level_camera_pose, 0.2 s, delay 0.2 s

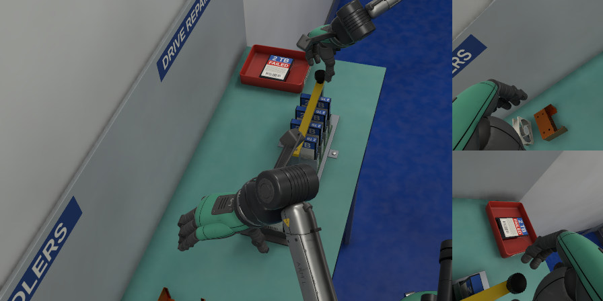R 134 881 978, 1 100 0, -37 0 93, 50, tips 15 15 125, 24 79 126, 6 80 125, -10 41 65, -21 39 59. L -71 772 474, 0 100 0, 95 0 -32, 96, tips 15 12 123, 21 -106 124, 4 -106 125, -13 -107 122, -28 -104 102. Camera 1044, -7 76 65, 100 9 0
R534720495501600500463500593050t500500500i500500500m500500500r500500500l500500500 L482693368500600500595500468096t500500500i500500500m500500500r500500500l500500500

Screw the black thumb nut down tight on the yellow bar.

R534711495501600499439501579050t501499500m500500501r500499501l500500501
